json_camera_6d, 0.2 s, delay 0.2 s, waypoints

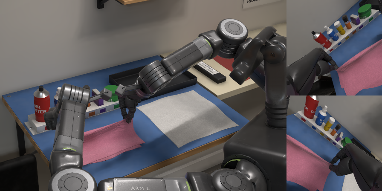R -52 67 1430, -7 85 53, -57 -47 67, 0, tips 15 35 125, 18 49 125, 6 45 63, -10 43 56, -22 42 51. L -223 119 1330, -4 84 54, 52 48 -71, 0, tips 6 -52 122, 18 -47 123, 6 -48 65, -10 -43 56, -22 -42 51. Base. Camera 880, 5 -85 -53
{"right": {"position": [-0.052, 0.067, 1.430], "rotation": [-0.818, 0.256, -0.515, -0.571, -0.469, 0.674], "gripper": 0.000, "thumb": [0.015, 0.035, 0.125], "index": [0.018, 0.049, 0.125], "middle": [0.006, 0.045, 0.063], "ring": [-0.010, 0.043, 0.056], "little": [-0.022, 0.042, 0.051]}, "left": {"position": [-0.223, 0.119, 1.330], "rotation": [0.855, -0.251, 0.453, 0.516, 0.483, -0.707], "gripper": 0.000, "thumb": [0.006, -0.052, 0.122], "index": [0.018, -0.047, 0.123], "middle": [0.006, -0.048, 0.065], "ring": [-0.010, -0.043, 0.056], "little": [-0.022, -0.042, 0.051]}, "base": [0.000, 0.000, 0.000]}

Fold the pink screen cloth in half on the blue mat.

{"right": {"position": [-0.074, 0.080, 1.475], "rotation": [-0.818, 0.256, -0.515, -0.571, -0.472, 0.672], "gripper": 0.000, "thumb": [0.017, 0.056, 0.118], "index": [0.020, 0.031, 0.117], "middle": [0.006, 0.045, 0.062], "ring": [-0.010, 0.041, 0.057], "little": [-0.021, 0.042, 0.051]}, "left": {"position": [-0.246, 0.133, 1.374], "rotation": [0.854, -0.250, 0.456, 0.518, 0.485, -0.705], "gripper": 0.000, "thumb": [0.017, -0.065, 0.118], "index": [0.019, -0.038, 0.119], "middle": [0.007, -0.046, 0.064], "ring": [-0.010, -0.044, 0.055], "little": [-0.021, -0.041, 0.051]}, "base": [0.000, 0.000, 0.000]}
